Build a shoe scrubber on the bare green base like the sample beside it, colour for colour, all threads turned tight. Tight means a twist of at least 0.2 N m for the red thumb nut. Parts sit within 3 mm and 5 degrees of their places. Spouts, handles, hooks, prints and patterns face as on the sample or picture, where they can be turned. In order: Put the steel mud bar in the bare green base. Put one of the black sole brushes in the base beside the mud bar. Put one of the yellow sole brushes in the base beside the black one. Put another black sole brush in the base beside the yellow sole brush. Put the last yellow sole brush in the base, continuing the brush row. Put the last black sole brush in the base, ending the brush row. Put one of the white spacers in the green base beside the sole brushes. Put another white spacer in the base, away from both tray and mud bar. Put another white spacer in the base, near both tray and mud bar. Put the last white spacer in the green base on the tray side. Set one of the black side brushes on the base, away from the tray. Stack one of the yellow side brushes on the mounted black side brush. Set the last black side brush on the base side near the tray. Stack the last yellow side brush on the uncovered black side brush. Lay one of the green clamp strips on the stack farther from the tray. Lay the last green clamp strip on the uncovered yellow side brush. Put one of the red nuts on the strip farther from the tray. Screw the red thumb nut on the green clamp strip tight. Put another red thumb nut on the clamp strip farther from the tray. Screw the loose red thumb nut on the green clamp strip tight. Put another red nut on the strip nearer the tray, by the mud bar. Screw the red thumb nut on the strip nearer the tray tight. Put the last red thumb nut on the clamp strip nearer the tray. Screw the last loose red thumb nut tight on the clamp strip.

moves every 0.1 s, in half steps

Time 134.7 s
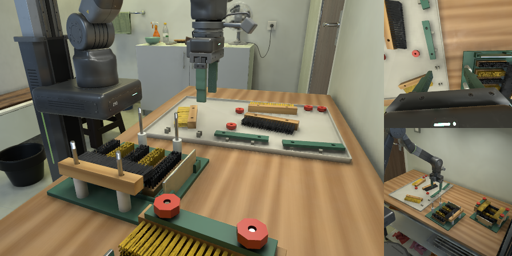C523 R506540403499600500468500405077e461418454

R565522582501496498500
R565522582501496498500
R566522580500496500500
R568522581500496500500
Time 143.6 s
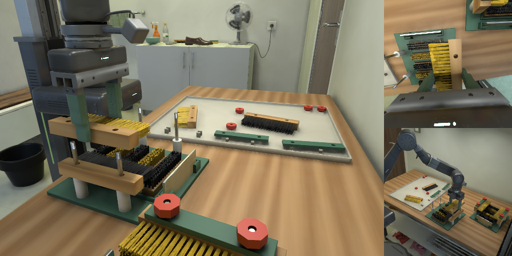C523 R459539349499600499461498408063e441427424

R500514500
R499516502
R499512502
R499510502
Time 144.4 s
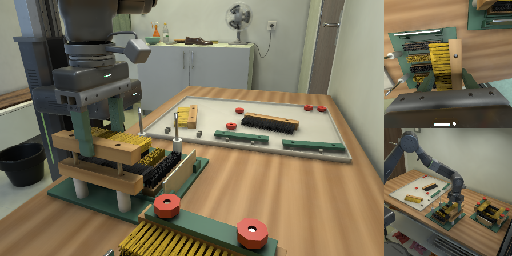C523 R460545349499600498461498408063e443430421

R501508503
R501502503
hold
hold
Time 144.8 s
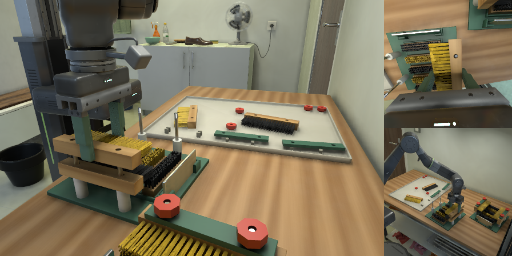C523 R460547349499600498461498408063e443430420

R498502504502500501500
R499510502503500499500
R499518502
R499520502
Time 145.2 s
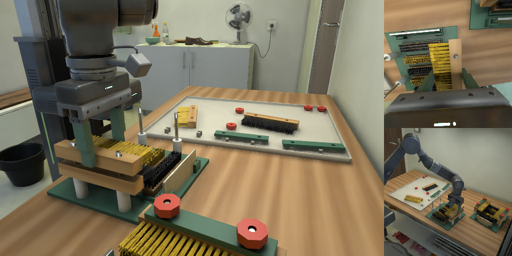C523 R460550349499600500461500408063e444432419

R498518504
R499512502
hold
R499500502
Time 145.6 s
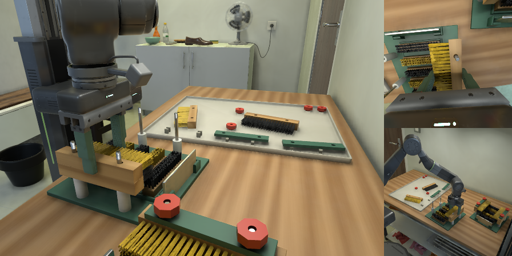C523 R460553349499600500461499408063e444433418

R498498504502500501500
hold
hold
R499500502500500500511
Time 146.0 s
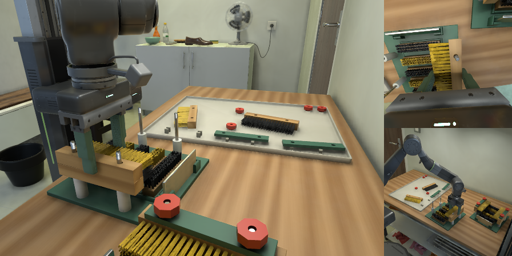C523 R460553349499600500461500408063e444433418

hold
hold
hold
hold
hold
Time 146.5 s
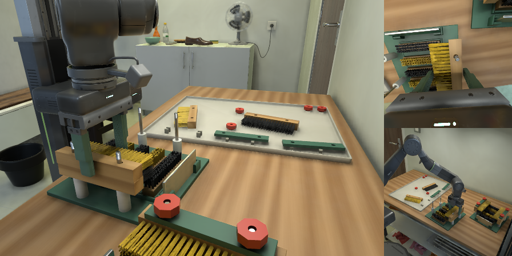C523 R460553349499600501461500408074e444434417

hold
hold
R499486502
R500472504
R502452505
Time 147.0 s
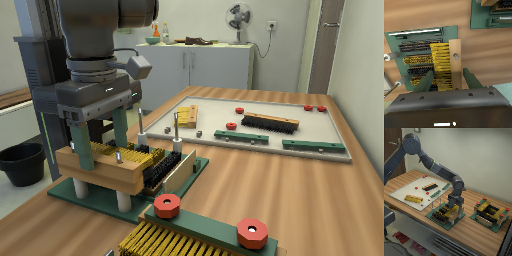C523 R460549349499600501461500408074e444432419

R508438511500500500503
R530440530500502500500
R553452552
R568474566500502500500
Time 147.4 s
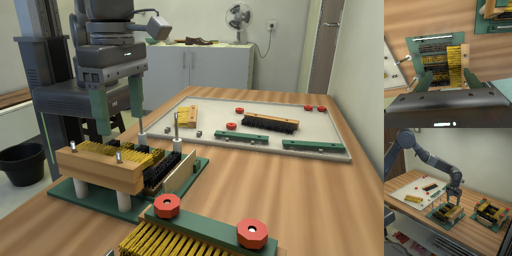C523 R466538355499600500460500408077e445425427

R575490571
R577498572500504500500
R576498574
R577500575501504498500
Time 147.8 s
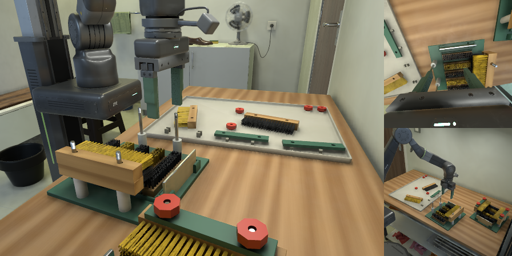C523 R484537371499600500458500409077e452422437

R577502575
R577510572500502500500
R575520571500502500500
R573526570501504498500
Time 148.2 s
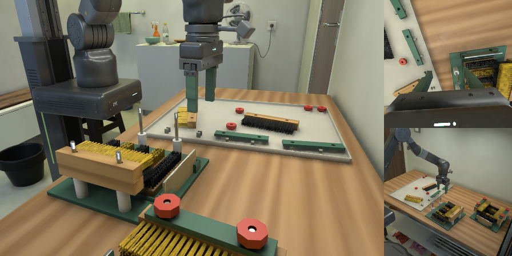C523 R503541388499600500456500410077e460422444

R573526570
R575526571501502498500
R575526571498502499500
R573528570500504500500
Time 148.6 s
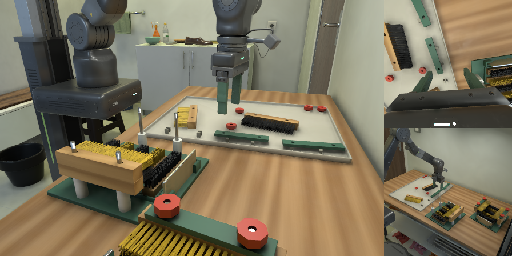C523 R520547404499600500454499411077e470426451

R573528570
R573528570501502498500
R575526571499502497500
R573528570501504498500
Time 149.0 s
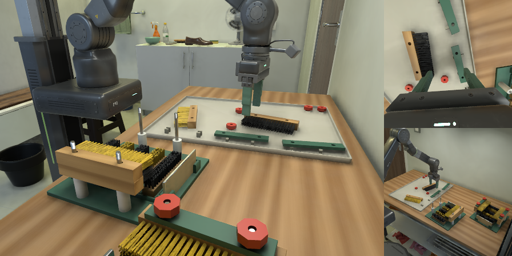C523 R537554419500600500452500412077e480431459

R572528568
R565526560500502500500
R554522550
R533520533
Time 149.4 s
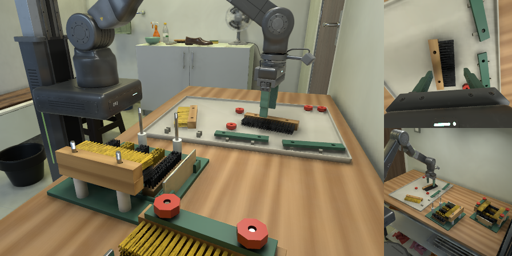C523 R549559430499600500451500413077e490439465

R516516518501502498500
R506508507
hold
hold
hold
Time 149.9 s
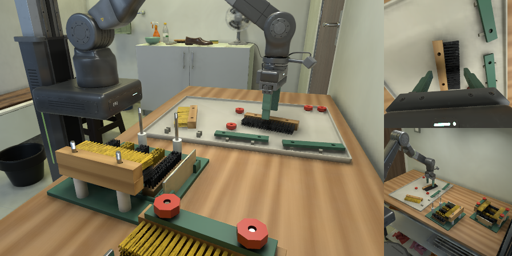C523 R551561433500600500450500413077e491440466

hold
hold
R498498499
hold
R498500499
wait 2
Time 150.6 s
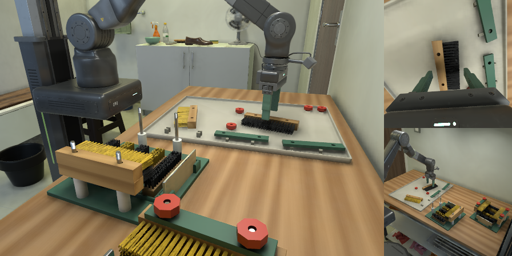C523 R551562432500600500450500413077e491441466

R498506499
R497516501
R499526502
R499532502
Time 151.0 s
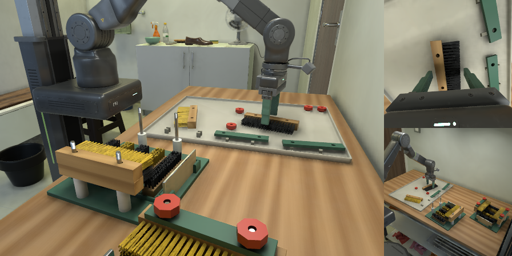C523 R551565432500600500450500413077e493443466

R498528499
R498520499
hold
hold
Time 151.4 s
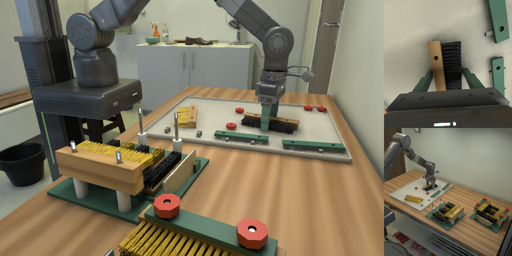C523 R551570432500600500450500413077e495445465

R499498502498500499479
hold
hold
R498498499
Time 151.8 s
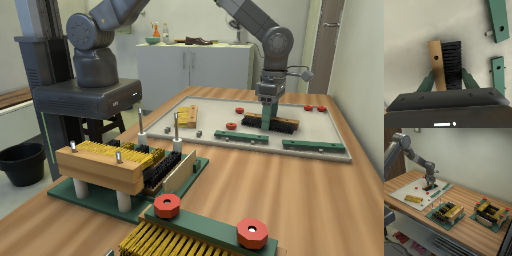C523 R551570432500600500450500413064e495445465

hold
hold
hold
R498488499500498500490
R498474499
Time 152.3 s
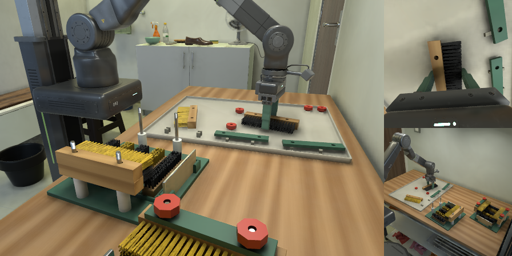C523 R551568432500600500451500413064e494445465

R491456496
R477446489
R453448473
R431456458502498501500
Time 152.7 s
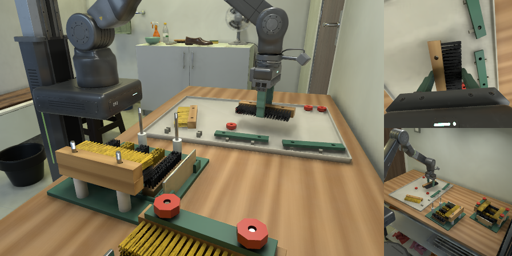C523 R544558428500600500451500413063e488437465

R419460451502496501500
R416462449500496500500
R414462448500496500500
R414462448500496500500
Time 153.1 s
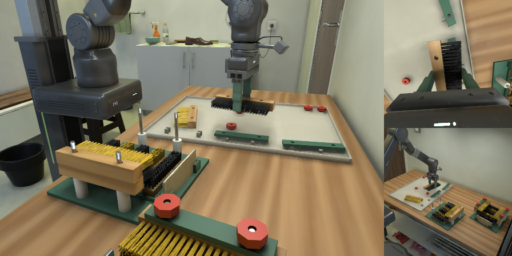C523 R526550416501600501454501411063e476427459

R414460448500496500500
R416460449500496500500
R416462449499496502500
R414462448499496502500
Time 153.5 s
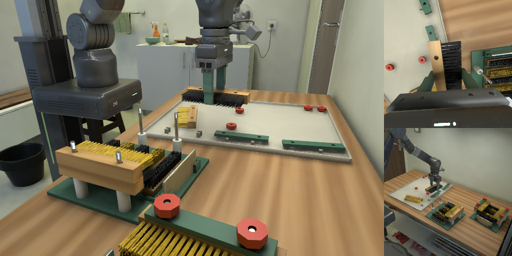C523 R507542405500600501457501410063e463419454

R414466448500496500500
R412472447500496500500
R410482446502496501500
R412490447502496501500
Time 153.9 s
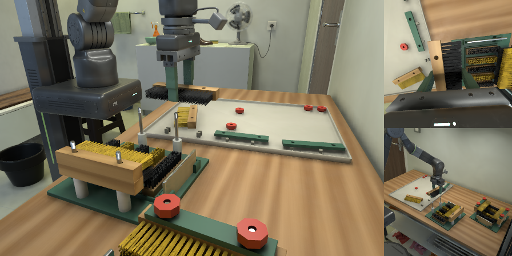C523 R487537392501600502459502409063e452415450

R421498451
R435502460497498501500
R457508475
R477512489500498500500
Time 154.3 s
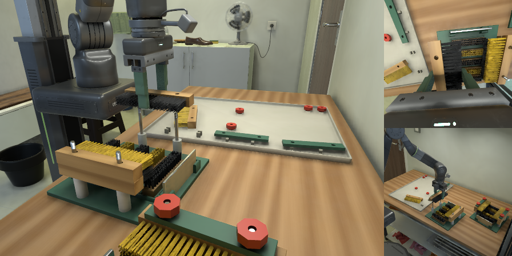C523 R475538385501600502461502408063e446415445

R490508498
hold
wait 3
R500498504
hold
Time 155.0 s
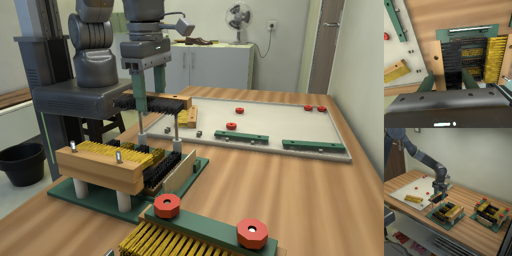C523 R475539384501600502461502408063e446416444

hold
hold
R498508504
R500516504
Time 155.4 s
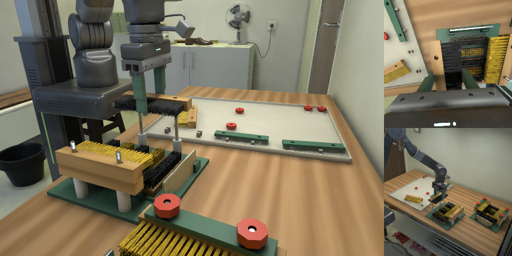C523 R475540385501600502461502408063e446416443

R500516504
R499514502
R497512501
R499512502
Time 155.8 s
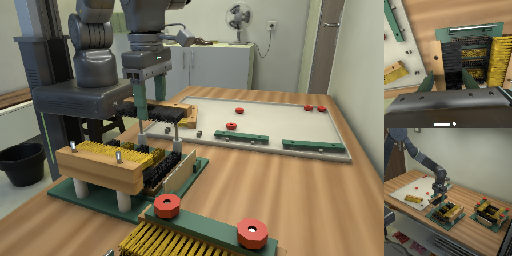C523 R475544385501600502461502408063e448417442

R499512502499500502500
R499512502
R499510502
R498506504
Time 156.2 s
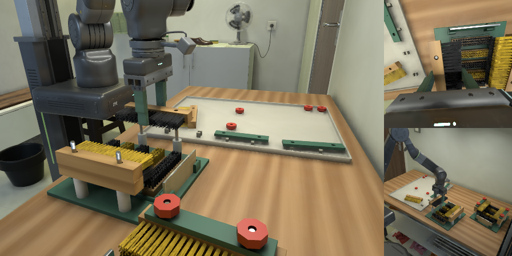C523 R475547385500600502461502408063e449419440

R496502503
hold
R499498502
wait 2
R499504502
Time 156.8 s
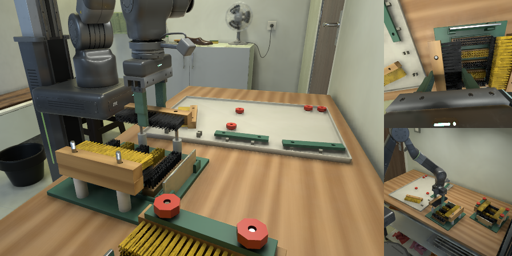C523 R475547385500600502461502408063e450419440

R499514502497500501500
R499526502
R498536504497500501500
R498536504
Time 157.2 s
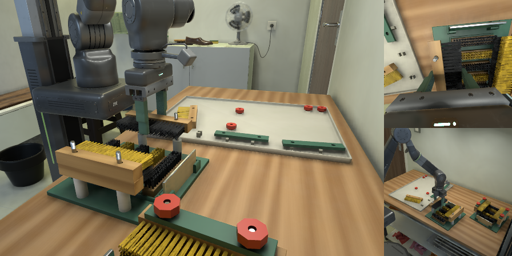C523 R474553385499600501461500408063e452422438

R499528502
R499520502
R499514502
hold
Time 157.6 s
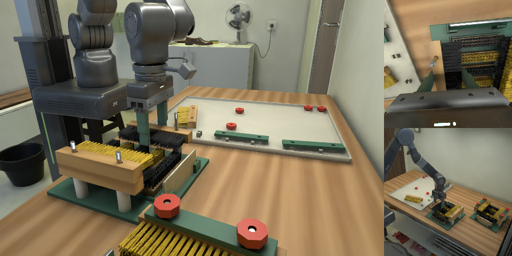C523 R475558385499600500461500408063e454425435

hold
R499500502500500500511
hold
hold
hold
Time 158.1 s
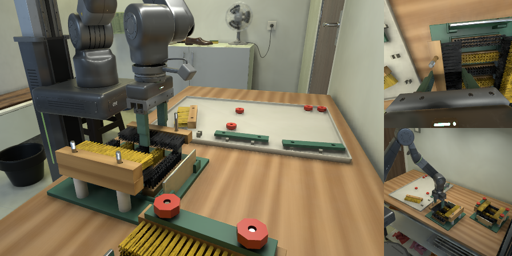C523 R475558385499600500461500408064e454425435

hold
hold
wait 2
R498488504
R498474504
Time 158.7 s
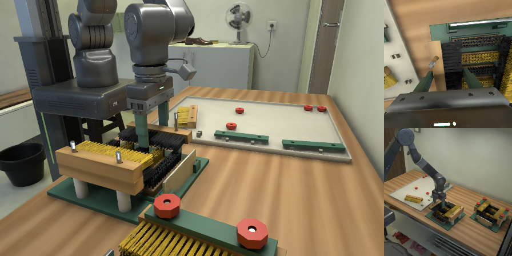C523 R475558385499600500461500408074e454424435

R499454506500502500500
R501436512500506500500
R507430532500516500500
R511434552500526500503
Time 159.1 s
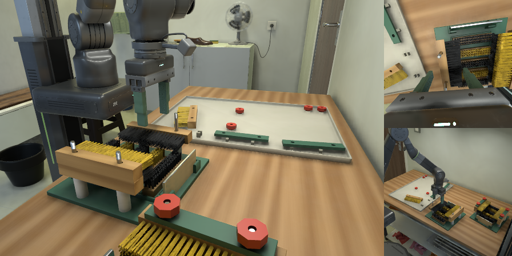C523 R475546388499600500455500410074e449417443

R513448561500530500500
R515466562500532500500
R516484565500534500500
R515498567500536500500
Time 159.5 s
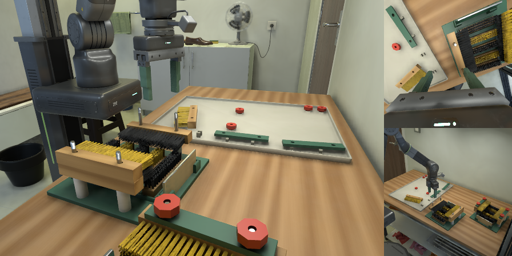C523 R479538401499600500435499424077e446411455

R515514567500536500500
R516524565501534498500
R516530565501534498500
R515532567500536500500
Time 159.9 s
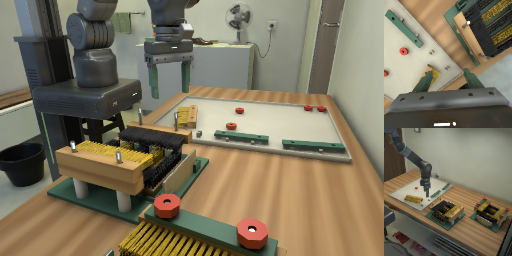C523 R482543416500600500417500444077e449410460

R515532567500536500500
R515532567501536498500
R515532567501536498500
R515532567500534500500
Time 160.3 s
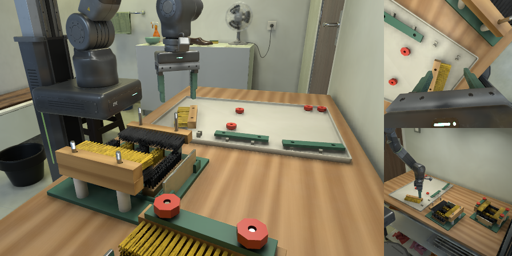C523 R486550430500600500405500469077e455411465

R516532565500534500500
R514532564501534498500
R513532557501532498500
R511528547500526500500
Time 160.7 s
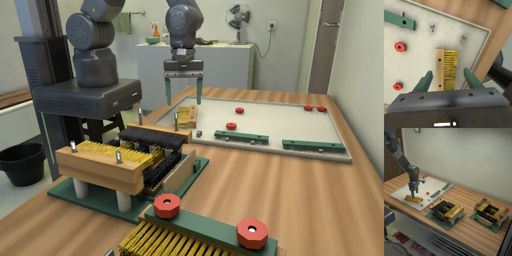C523 R489557444500600500400500494077e463414471

R507522532500518500500
R502518519501510498500
R500510509
hold
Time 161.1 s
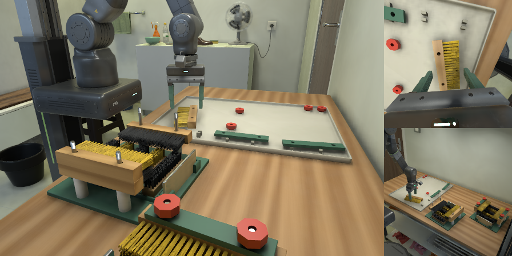C523 R490561449500600500400500503077e467416473

R499498502500500500500
hold
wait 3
R498500499
R497500496
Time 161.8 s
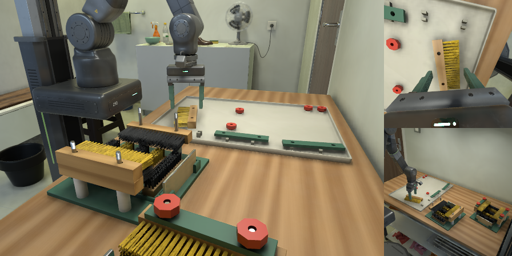C523 R491562449500600500400500503077e467417473

hold
hold
hold
R499506502
R499516502
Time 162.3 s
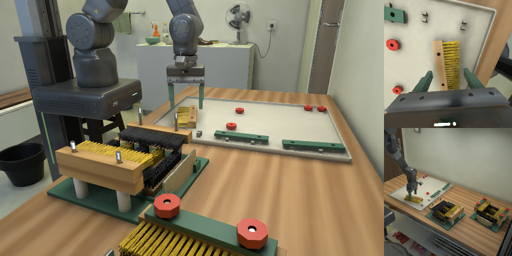C523 R490562449500600500400500504077e468417472

R498528499
R498532499
R500528500
R499520502
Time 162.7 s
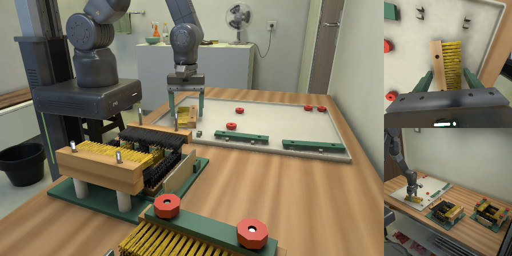C523 R490568449500600500400500503077e474422471

hold
hold
R497498501500500500479
hold
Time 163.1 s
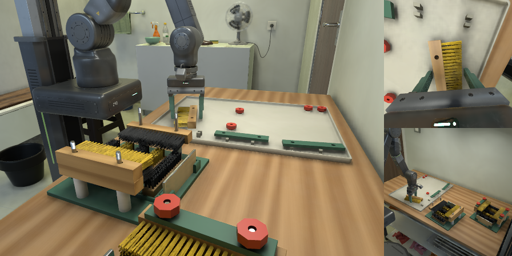C523 R490570449500600500400500503077e475423470

hold
hold
hold
hold
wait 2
